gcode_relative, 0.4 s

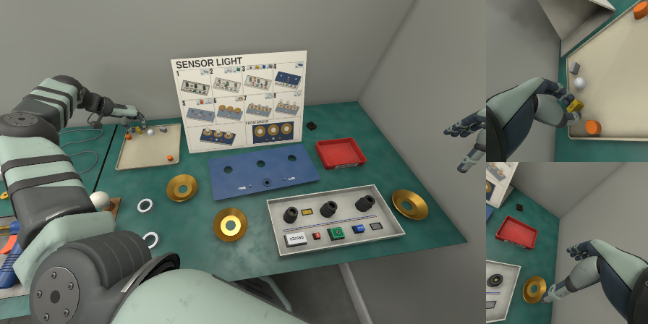R 503 -272 258, 0 0 -100, 100 0 0, 81, tips 13 -10 103, 18 89 104, 3 90 105, -11 90 102. L 465 607 25, 0 0 -100, -86 51 0, 22, tips 13 -22 104, 20 -57 106, 5 -57 105, -8 -34 55. Base. Head 22 54. Camera 121 30 547, 54 22 -81, 37 -93 0

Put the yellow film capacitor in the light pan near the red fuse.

T2 G91 G1 X0.0 Y0.0 Z0.0 A0.0 B0.0 C0.0 S11.9
T2 M100 (thumb) 0.2 -4.3 -0.3
T2 M100 (index) 0.0 6.6 -1.0
T2 M100 (middle) 0.0 5.2 -0.1
